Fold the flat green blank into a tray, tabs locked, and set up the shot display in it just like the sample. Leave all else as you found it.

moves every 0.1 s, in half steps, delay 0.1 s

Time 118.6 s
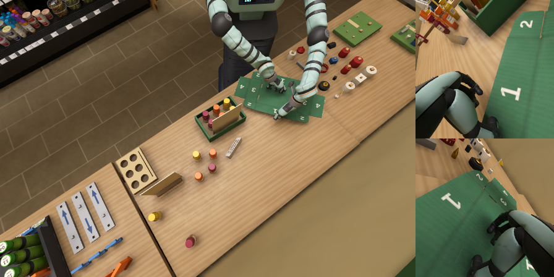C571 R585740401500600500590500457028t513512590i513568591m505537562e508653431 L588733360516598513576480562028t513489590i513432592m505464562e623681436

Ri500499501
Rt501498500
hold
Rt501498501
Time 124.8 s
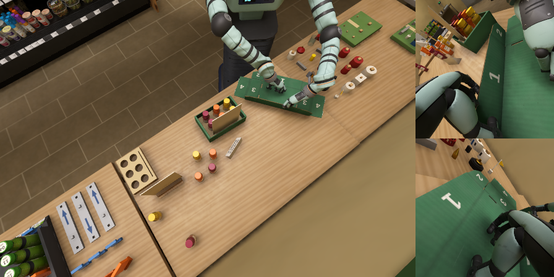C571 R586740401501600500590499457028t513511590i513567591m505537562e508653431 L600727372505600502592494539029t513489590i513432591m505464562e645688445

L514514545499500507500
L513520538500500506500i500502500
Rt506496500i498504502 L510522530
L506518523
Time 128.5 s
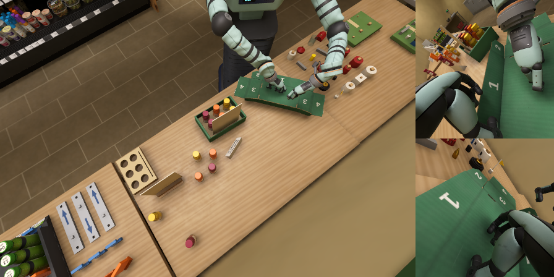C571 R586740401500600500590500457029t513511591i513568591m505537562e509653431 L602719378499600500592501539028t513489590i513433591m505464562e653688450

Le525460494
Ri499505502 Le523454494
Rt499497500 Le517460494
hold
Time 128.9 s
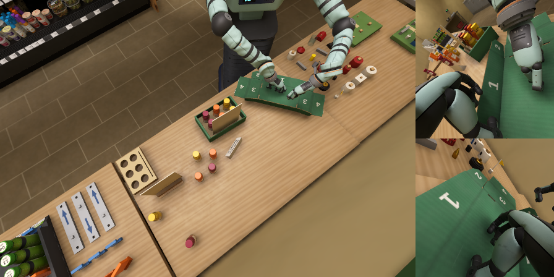C571 R586740401500600500590500457029t513511591i513568591m505537562e509653431 L602719378499600500592501539028t513489590i513433591m505464562e657681449

Rt498497500
Ri498504502
hold
hold
R494514500 L507502518499486504500
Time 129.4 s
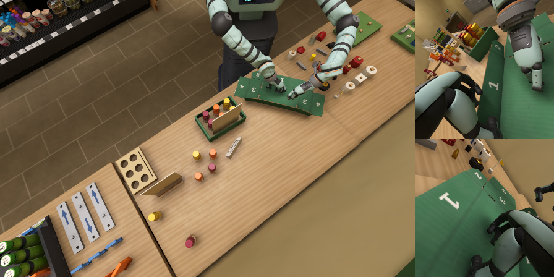C571 R586740401500600500590500456029t513511591i513568591m505537562e509653431 L602719378499600500592501539028t513489590i513433591m505464562e659678449

R494506500i499504503 L514504540496472510500
R493496499500498500500t498497500 L521504561490460516500
R490490496500496500500 L525506576487452518500
R489488486t500502500i500498499 L530510592483450520500
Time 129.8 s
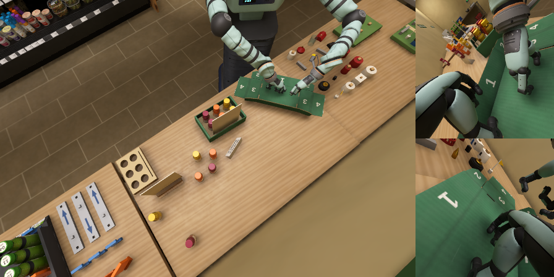C571 R585739400500600500590500457032t512509591i512570593m505537562e508653430 L606721387492599493579511560028t513489590i513432591m505464562e669680459

R487488476t501507500i501491497m500500498 L535518603480454520500
R487496473t502510499i502488496m500500497 L541532609477464520500e544534646
R487504473t501500499i500501499m500500501 L544548603479474518500e521550651
R492510480i499505501 L532558572486484511500
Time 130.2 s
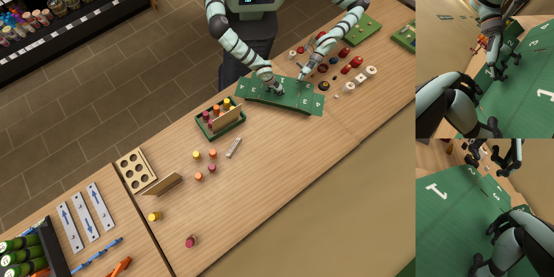C571 R583738395500600500591500458021t513515591i514562590m505537560e505655430 L615726409482595474554532578028t513489590i513432591m505464562e684683488

R494516492i499506501 L517558537493492504500
R496518499t500498500 L507536513
R497516500
R497518500
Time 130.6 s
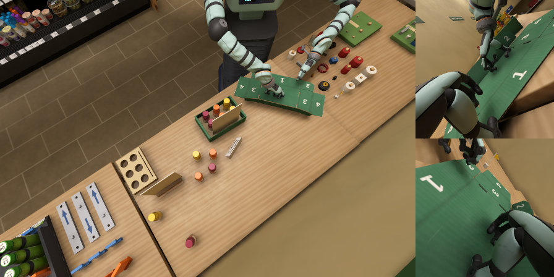C571 R582740393500600500591500458028t513512590i513567591m505537563e504660431 L618735416479592468549538579028t513489590i513432591m505464562e683691505

L500502497
hold
hold
R497520500t499499501i499502502 L499510496
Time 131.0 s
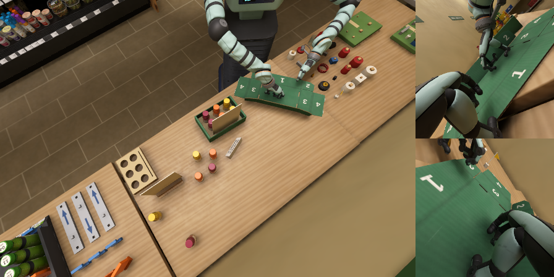C571 R582740393499600500591501458028t513512590i513567590m505537563e505660431 L618735416480593468549538579028t513489590i513432591m505464562e683691505

R497522500 L497522494
R497524500 L497528494
R497526500t499498501i499503502 L497526492
L496514484
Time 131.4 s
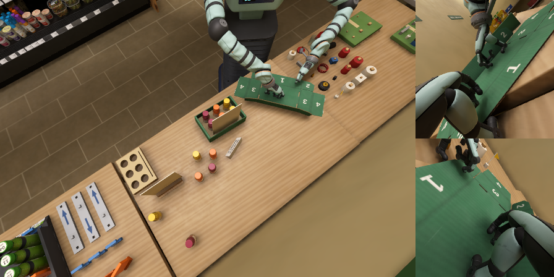C571 R582740393499600500591501458028t513511591i513567591m505537563e505660431 L618740415480593468549538579028t513489590i513432591m505464562e682694504

Rt498498500 L493504479
L492500475
Ri499504502 L493496476
L496492484
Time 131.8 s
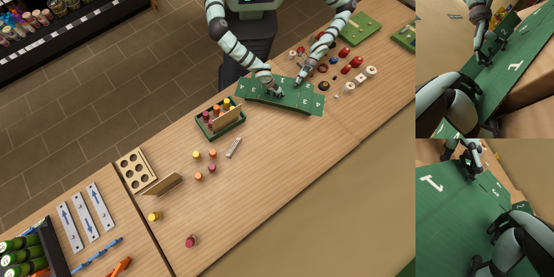C571 R582740393499600500591501458028t513511590i513566591m505537563e505660431 L616741411480593468549538579028t513489590i513432591m505464562e680696501

L499488493
Ri499505503 L499484496503500497500
Rt499498501 L499482496507500496500
Ri499506503 L499476493510500496500
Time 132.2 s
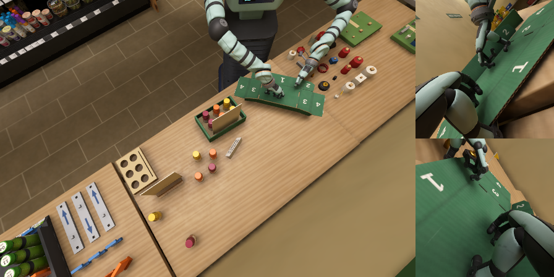C571 R582740393499600500591500458028t513511590i513566591m505537563e505660431 L616739410481593470549536579029t513490591i513432591m505464562e680695499

L496470490513500493500t500499500
L489466486516504490500
Rt498499501i499507503 L479464482517508489500t500498499
L473466476517510489500
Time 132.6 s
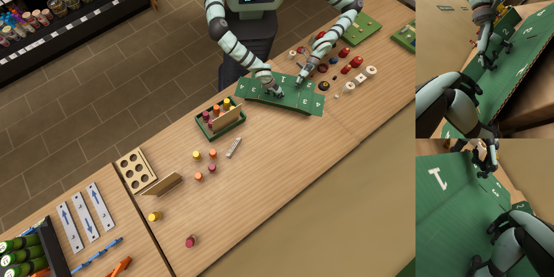C571 R582740393499600500591501458028t513511591i513566591m505537563e505660431 L615734409486597479552525581030t512491592i513432591m505464562e682690492

L470470470516510490500t501497498
Rt497499500i498508502 L468476465514508492500
L466484460513508490500
L466492458511510492500
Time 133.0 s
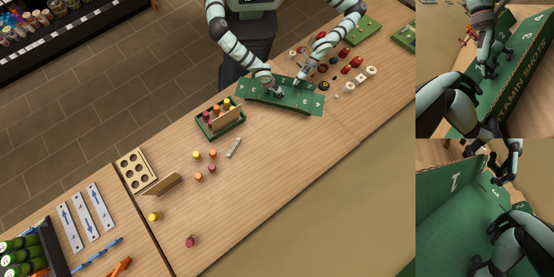C571 R582740393500600500591500458028t513511591i513566591m505537563e505660431 L609729403492599490559513580029t513490591i513432591m505464562e679685478

Ri499509503 L466502458511510492500t500497498
L468512459508510494500
Rt498498501 L470518462504508496500
L477520466501506499500
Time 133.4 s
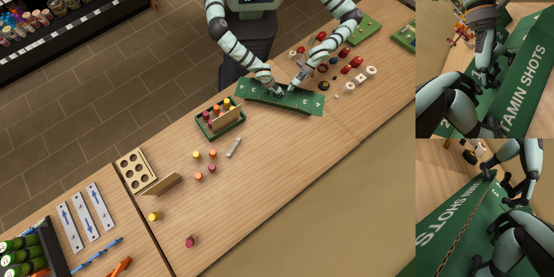C571 R582740393500600500591500458028t513511590i513567591m505537563e505660431 L603730395497600497565505576027t513488590i513432591m505464562e672685466

L486522472
Ri499510503 L492522477500500500500t499500499
Ri498509503 L493524482
Rt498498501
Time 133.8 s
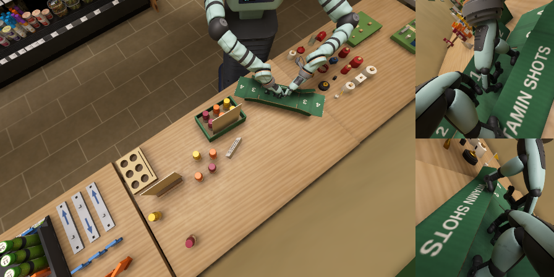C571 R582740393500600499591500458028t512512591i513568591m505537563e505661431 L601732391498600497567504575029t514489590i513432591m505464562e667687462

L496520487
Rt499497501i499508503 Lt497497499
Rt499497500 L496518490
Rt500496500i499507503 L499508496
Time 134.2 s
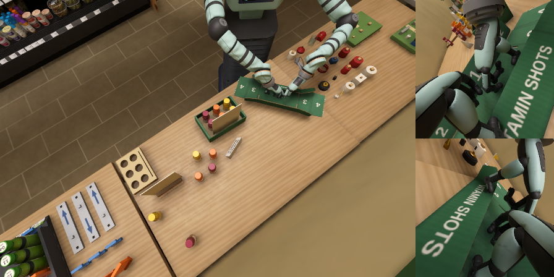C571 R582740393500600499590499457028t512512591i513569591m505537563e505661431 L600732391498600498566503575030t515490591i513432591m505464562e667687461

Rt499496500 L501498501t497496498
R497524500t500496501 L507484507499498501500t497496498
R496522499 L514472517499496501500
L523464528496494504500t498499499
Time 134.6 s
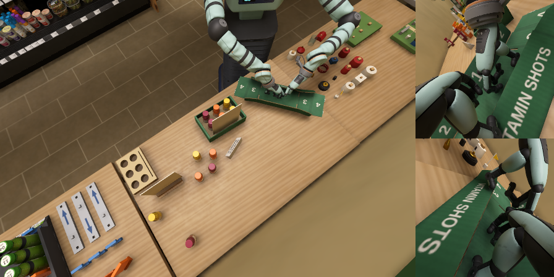C571 R582740393500600500591499458029t512511591i513568591m505537563e504660431 L601729393498600497566504575026t512487590i513432591m505464562e669686462

R496522501t499497500 L524460533496496504500
Rt499497500 L504460516504512499500t500502500
L480464497510528493500t502503501
L480478491508524494500
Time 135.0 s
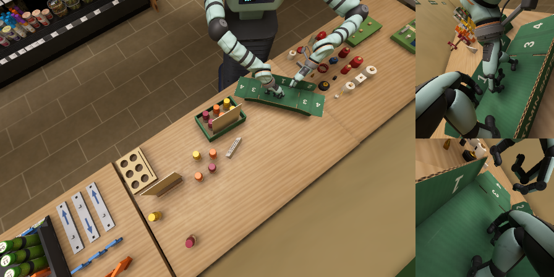C571 R582740393500600500591500458029t513511591i513568591m505537563e504660431 L604720397498600497569504572025t511486590i513432591m505464562e674680466

hold
Ri498507502 L500498500
hold
R496520501 L500500497500502500500
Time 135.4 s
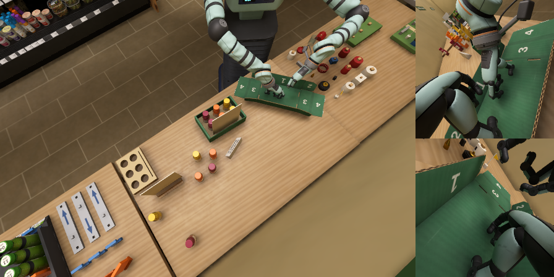C571 R582740393500600500591500458029t513511591i513568591m505537563e504660431 L602719397499600500574501567028t513488590i513432591m505464562e672678462

R496514501 L503502486500518500500
R496504501t500498500 L507504473500536500500
R492492503e496486499 L510506467499546499500
R486476508e489468497 L510510467499550499500
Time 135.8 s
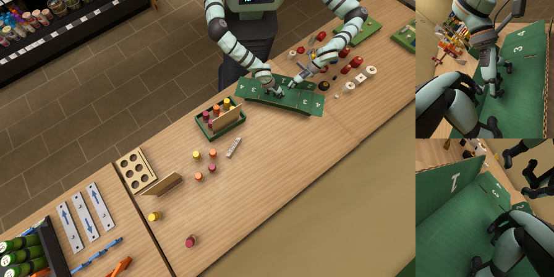C571 R582739392500600500591500458031t512509591i513570592m505537563e504660430 L604720393499600500585501552028t513489590i513432591m505464562e671678460

R469448525t500501500i499502501e472434497 L501514473500554500500
R452426545i501495499e456406501 L492524480499554499500
R445422566t500502500i501494498e450400510 L476542487499554499500
R442430583i501495498e441422514 L466558491499552499500
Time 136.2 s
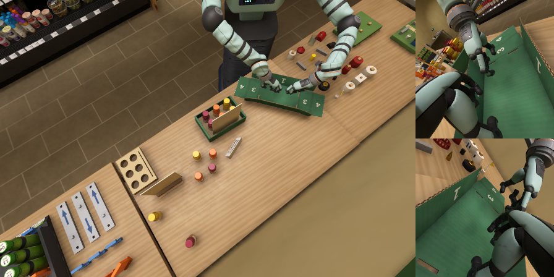C571 R574728398500600500591500458032t512510591i512572593m505537563e498645430 L603725387499600500599501514028t513489590i513432591m505464562e662681453

R439454595501498501500 L463558494499546499500
R438478602503494500500 L469550497499538499500
R436496603503492500500i500499500 L482540499499522499500
R436508603501490501500 L493532501
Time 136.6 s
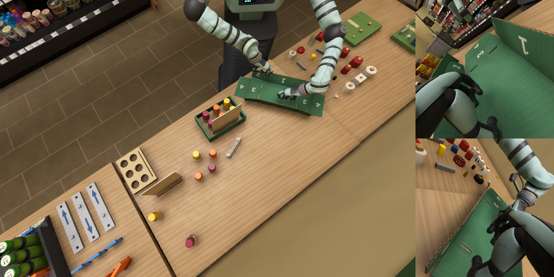C571 R562719418500600499592499460029t512511591i513568592m505537563e481634434 L597737385499600501598501482028t513489590i513432591m505464562e648686445

R446510588501490501500 L500522503
R460508568503492500500 L501514504
R477506537 L500516503
R491502511 Li500500501
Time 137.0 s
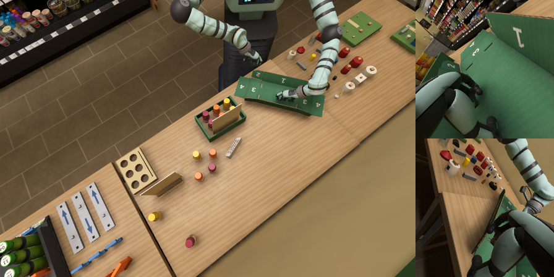C571 R551721435500600500594499466028t512511591i513568592m505537563e466640438 L596740385500600499598500481027t512488590i513433591m505464562e645688445

Lt502501500
R501500499
Lt501501501
Li499499502
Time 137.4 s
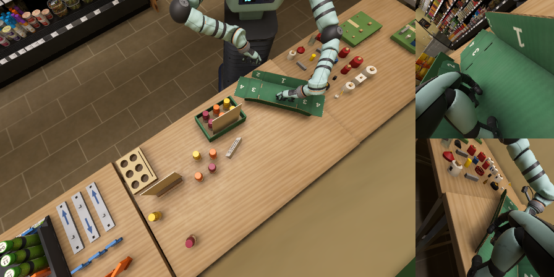C571 R551722435500600500594500466028t512511591i513568592m505537563e466640438 L596740385500600499598500481027t513488590i514433591m505464562e644688445

Re493514501
Re477544506
Re467568510 Lt501501500
Re466580514
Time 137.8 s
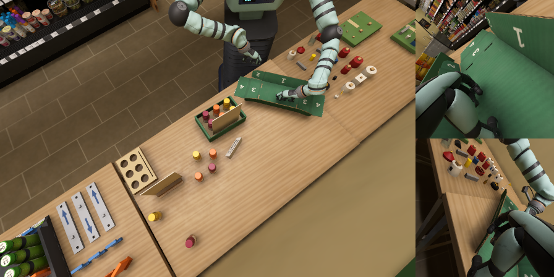C571 R551722435500600500594500466028t512511591i513568592m505537563e463645439 L596740385500600499598500481028t513489591i513433591m505464562e644687445

Re470584518
Re476588521 Li498498501
Re482590524 Li498498502
Re490590527
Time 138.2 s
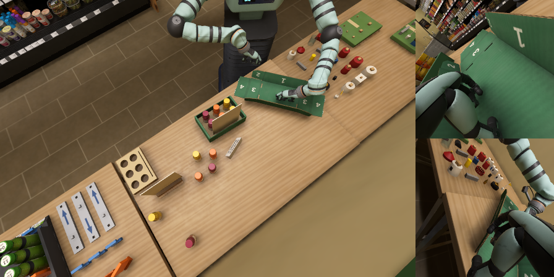C571 R551722435500600501594500466028t512511591i513568592m505537563e457662442 L596740385500600499598500480028t513489590i513433591m505464562e644688444

Re496562521 Li499497502
hold
hold
R507522504 Lt502501501
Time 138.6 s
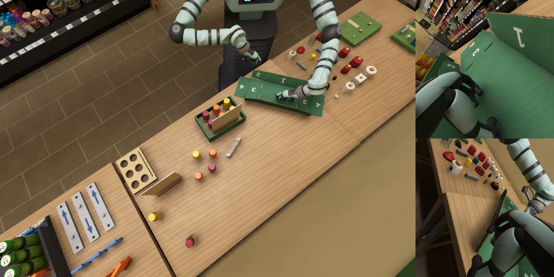C571 R551722435500600500594500466028t512511591i513568592m505537563e455675446 L596740385500600499598500480028t513489590i513433591m505464562e644687444

R513546507 Li498496502
R507554504
R499548496
R483522469
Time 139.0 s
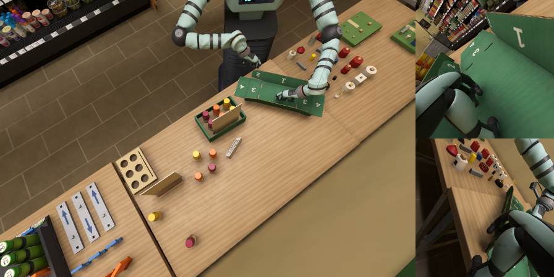C571 R552731436500600501594500466028t512511591i513568592m505537563e457681448 L596740385500600499598500480028t513489591i513433591m505464562e644687444

R473494445 Lt501501501i498496502
R482480436 Lt501501500
R499480436 Li498495501
R524482436
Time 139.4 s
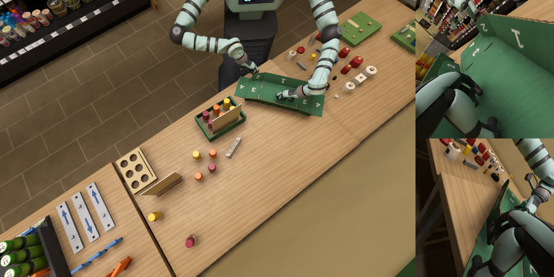C571 R548731425500600500594500466028t512511591i513567592m505537563e455678448 L596740385500600499598500480028t513489591i513433591m505464562e644687444

R545484444 Li498495502
R559490461 Li498495502
R565498480
R561504499
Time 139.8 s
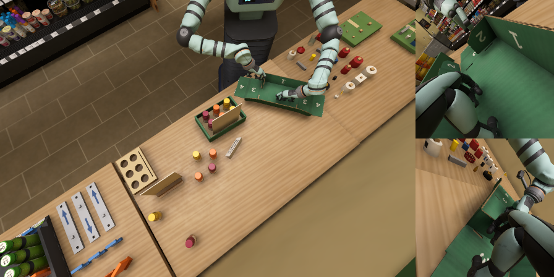C571 R559729415500600501594500466028t512511591i513567592m505537563e465676441 L596740385500600499598500480028t513489590i513433591m505464562e644687444

R554508514i500501500 Li498495502
R544510524
R532508527
R517500517i500501499
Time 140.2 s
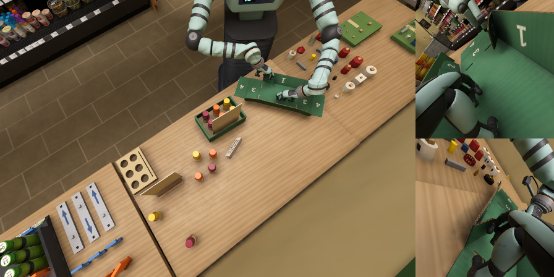C571 R570731418500600500594500466028t512511591i513567592m505537563e475679438 L596740385500600499598500480028t513489590i513433591m505464562e644687444

R500486503
R476456482
R468434470i500501500
R523458503 Lt502501500i498495502
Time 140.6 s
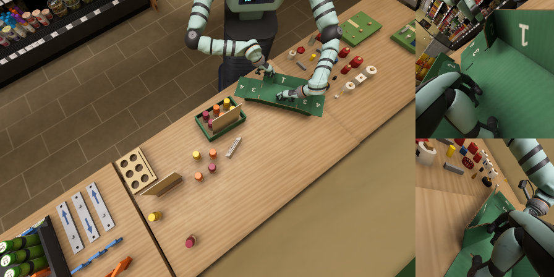C571 R568724417500600500594500466029t512511591i513568591m505537563e475677437 L596740385500600499598500481028t513489590i513432591m505464562e644688444

R583494544i500500501
R578522561 L503514503t502501501
R539536554
R508538525i500499500 Lt502502501
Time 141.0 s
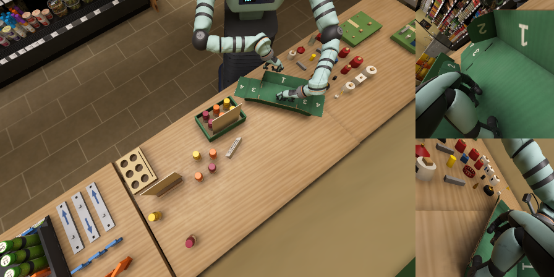C571 R580725425500600500594500466029t512511591i513568592m505537563e484676435 L596740385499600500598501480028t513488590i513432591m505464562e644687444

R493534493
R485516462 Lt501502501
R482496448
R486490460 Li498495502
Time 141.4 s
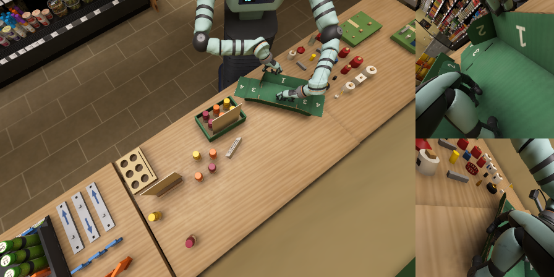C571 R579729422501600500594499467028t513511591i514567591m505537562e484680436 L596740385499600500598500481028t513489591i513432591m505464562e644687444

R493482484 Lt501502500
R497458494
R493442493500504500500i499500500
R470462473500512500500
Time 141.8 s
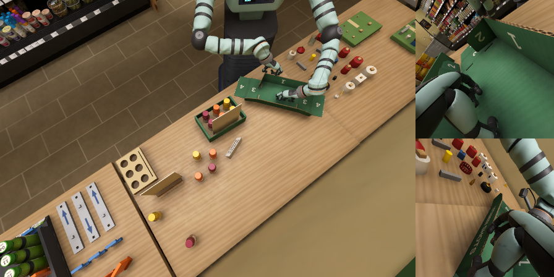C571 R578723418500600500594500466028t513511591i513567591m505537563e483676435 L596740385499600500598501480028t513489590i513432591m505464562e644688445

R441488449500520500500 Li498496502
R417502431500528500500 Lt502503500
R404504418500532500500
R400506414501534501500
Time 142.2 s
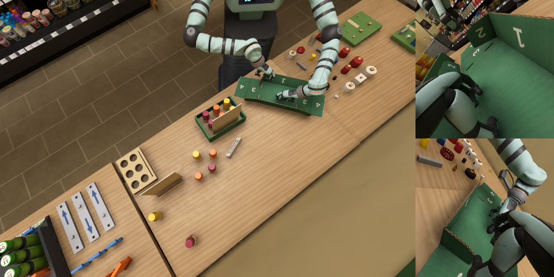C571 R564720407500600500587500450028t512511591i513567591m505537563e474672436 L596740385499600500598501480028t513489590i513432591m505464562e644688445

R401508415501534501500
R404516418499534501500
R412528426499532501500
R445550459499520501500
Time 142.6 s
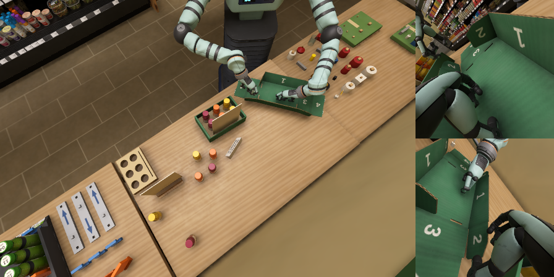C571 R542723388500600500571500430028t512511591i513567591m505537563e463671441 L596740385499600500598501480028t513489590i513433591m505464562e644688445

R483562494
R507536538 Li498495502
R517502568500500500500
R527484567
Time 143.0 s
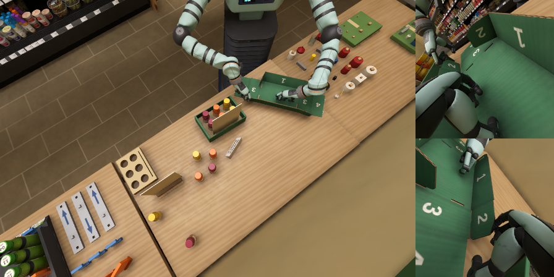C571 R538732391500600500567500426028t512511591i513568591m505537563e460676444 L596740385499600500598501480028t513489590i513433591m505464562e644688445

R540484551 Lt502502501
R554486534
R562490517 Li498494502
R568494497 L503516503
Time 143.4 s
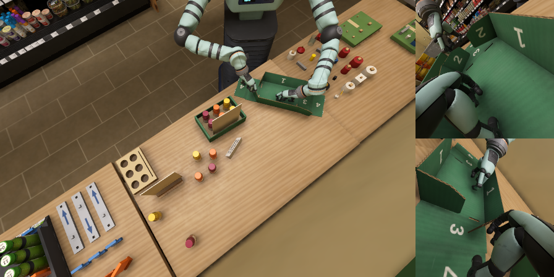C571 R547729400500600500567500426028t512511591i513567592m505537563e461677443 L596740385500600500598500480029t513489591i513433591m505464562e644687444

R567498479i500501500 Lt501501500
R552504465
R537506458
R521508456
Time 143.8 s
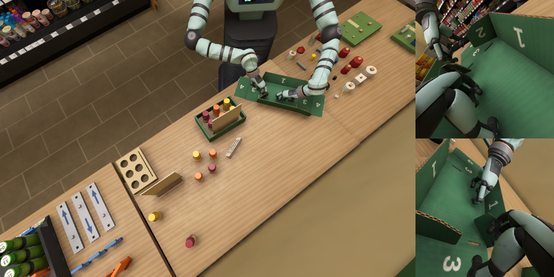C571 R560730395500600501567501426028t512511591i513567591m505537563e474679438 L596740385499600500598501480028t513489591i513432591m505464562e644687444

R510506459
R501498473
R499484496
R491458528
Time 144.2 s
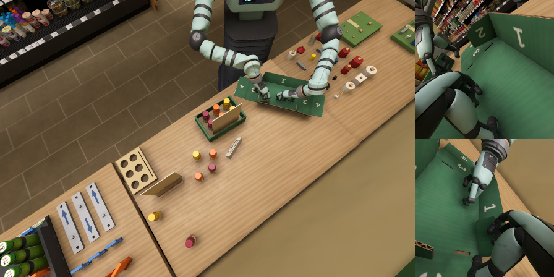C571 R562730388500600501567500426028t512511591i513568591m505537563e480679436 L596740385499600500598501480028t513489590i513432591m505464562e644688445

R487438544500498500500
R500458480500478500500
R517488401501458501500
R517508378500448500500
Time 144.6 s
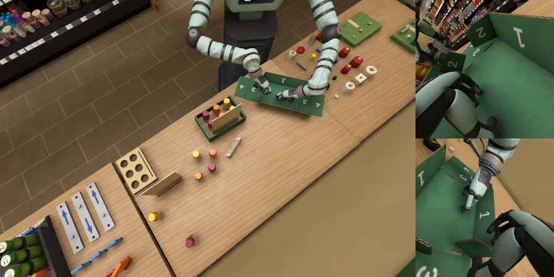C571 R562722387499600500575501434029t512511591i513568591m505537563e477674436 L596740385499600500598501481028t513489590i513432591m505464562e644688445

R502526405499444499500
R492538449499452499500
R496540490499474499500
R504528521
